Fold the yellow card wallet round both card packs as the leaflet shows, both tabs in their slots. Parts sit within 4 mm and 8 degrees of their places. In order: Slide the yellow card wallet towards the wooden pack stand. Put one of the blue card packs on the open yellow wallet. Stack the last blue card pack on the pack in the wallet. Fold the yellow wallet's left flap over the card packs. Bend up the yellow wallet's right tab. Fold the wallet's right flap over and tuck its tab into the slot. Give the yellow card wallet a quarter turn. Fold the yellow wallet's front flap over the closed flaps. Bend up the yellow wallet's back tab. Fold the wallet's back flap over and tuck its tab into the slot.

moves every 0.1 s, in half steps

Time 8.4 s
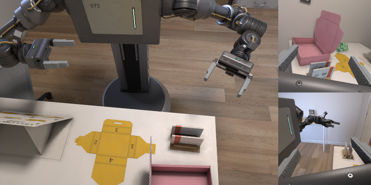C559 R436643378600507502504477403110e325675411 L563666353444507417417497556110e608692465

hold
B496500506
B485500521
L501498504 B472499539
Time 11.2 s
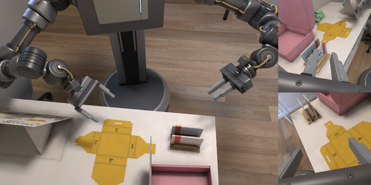C559 R460686346570563466452506412100e357668378 L556680353419539456466530589026e625671443

R508566435515534527500e555440446 L479518460521520467500
R510572429518538531500e572432440 L476518452522524464500
R508574428519538529500e582430443 L474518449523526462500e445422359
R507560438516532525500e577442457 L477516455522524464500e453394383
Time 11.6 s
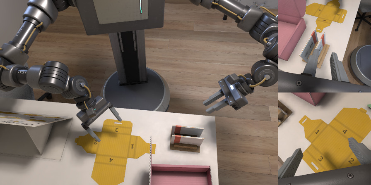C559 R462704329542582460428503431100e371654367 L550685342428567482492518598026e615660414

R503548452512526520500e570456467 L480514458522522466500e445376402
R503530471508518514500e555470478 L481512461520520465500e429376404
R500514489503510508500 L482514459521522463500e400380402
L488512465517518468500e400400421
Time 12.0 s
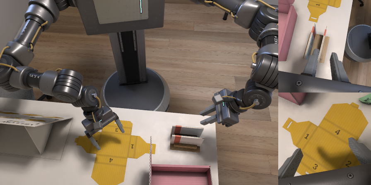C559 R462709323529587460420499440100e382648362 L546688333446584504511502599026e600634392

L495504479e440446460
Le484484492
L505502504500500500500
R506498502
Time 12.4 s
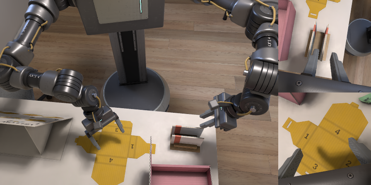C559 R462709324530587460420499440100e382648362 L546688332450586507513500599026e592627387

hold
L496500499
R498500499
R498500499
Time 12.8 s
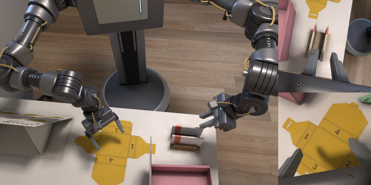C559 R462709323530587460420500440100e382648362 L546688331450587507513500599026e592627387

hold
hold
hold
R499528497 L509524499e507500505
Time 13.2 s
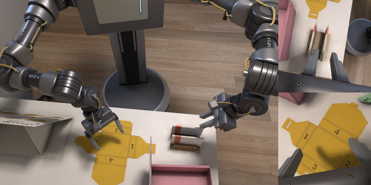C559 R462709323530587460420500440100e382648362 L546688331450586507513500599026e592627387

R502556494501498498500 L518550498e510506506
R500570494 L520564499e509512505
R500566494 L514566497498500499500e511516504
R501552498 L503556499e507514503
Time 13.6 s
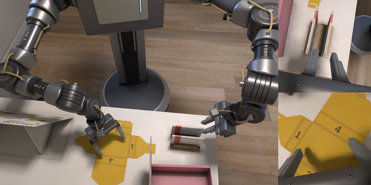C559 R462724322531587461421501439100e382657363 L550702331450587506513500599026e594629388

R500534500 L490544503e502510501
R499518502 L483538504
R501508503 L481534504500498500474
R512508520502492501500 L487522499
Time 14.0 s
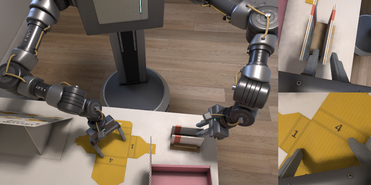C559 R463727322531586460421500439100e381660364 L546711332451587506513500599026e594633388

R524508537502484501500 L496508499500500500500
R531508548502480501500
R533508549502478501500
R535508550502478501500
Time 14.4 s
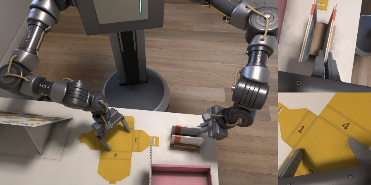C559 R469727331536586465430500428100e383661364 L546711332451587506513501599004e594633388

R533508549502478501500
R532508551502478501500
R532506551502478501500 L500496500
R532506551502478501500 L502474501
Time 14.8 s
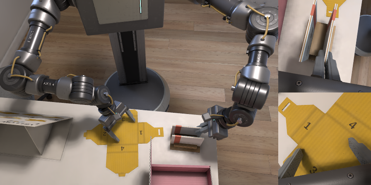C559 R475727341541586471442500419100e385662363 L546710332451587506513500599004e594633388

R529506543502480501500 L501452503
R518506531502486501500 L501442515
L503446525
L504468519
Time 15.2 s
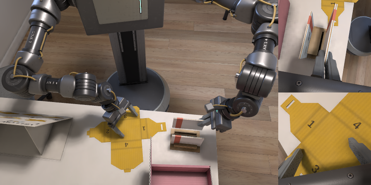C559 R478727346543586474448500414100e387662363 L547698335451587505513501599004e597627391

hold
hold
L499500497
hold
hold
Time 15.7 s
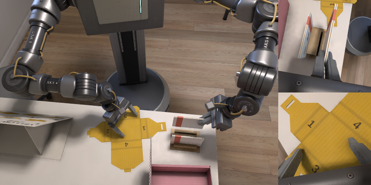C559 R479727346543586474448500414100e387662363 L547698335451587506513500599004e598626392

R498492495500502500500
R495480485500506500500
R485480460500514500500
R477490442502522501500
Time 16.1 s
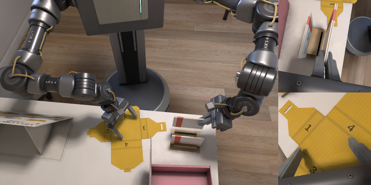C559 R477724342542586472444500417100e387660363 L547698335451587506513500599004e598626392

R477500444502522501500
R482508457500516500500
R490516475498510499500
R495520490
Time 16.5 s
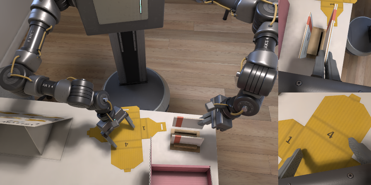C559 R473726332538587467434501425100e386660363 L547698335451587506513500599004e598626392

R498514499
R501506503
R514506508502496501500
R530506516502492501500
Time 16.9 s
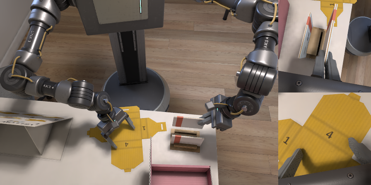C559 R474727332538586467434500425100e387661363 L547698335451587506513501599004e598626392

R541506522500488500500
R541506522500488500500
R540506519502490501500
R542506520502490501500
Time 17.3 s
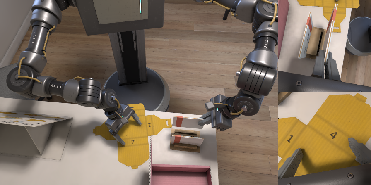C559 R482727336540586470440500420100e393662362 L547698335451587506513501599004e598626392

R542506520500488500500
R537506521500490500500
R523506513500494500500
hold
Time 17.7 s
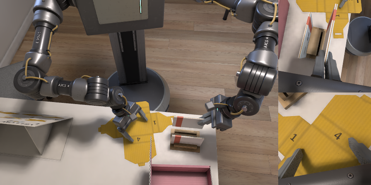C559 R489727340542586473445500416100e398662361 L547698335451587506513501599004e598626392

L500500500
hold
hold
R499484504
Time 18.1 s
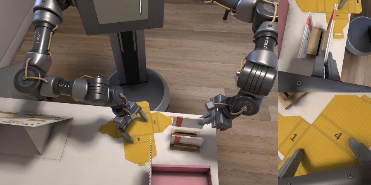C559 R489727340542586472446500416100e398662361 L547698335451587506513501599004e598626392

R495460507499498502510
R500440506492490505500e507446488
R507432509482478513500
R517428511474468518500
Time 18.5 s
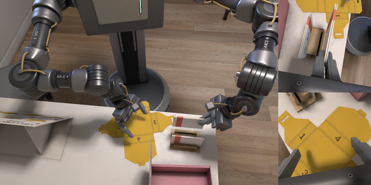C559 R489716342541586470453492412110e400652359 L547698335451587506513500599004e598626392

R525426512468462522500e551402490
R528426511465458525500e558390494
R528426511465458525500e554386504 L497498501503498503500
R528426511465460523500e553394512 L476482506517494513500
